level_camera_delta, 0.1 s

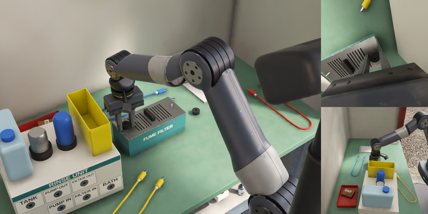R -111 941 1010, 1 100 -1, -89 0 -46, 29. Base. Camera 1037, 0 65 76, 100 0 0

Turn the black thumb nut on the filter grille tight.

R500500499500500500471
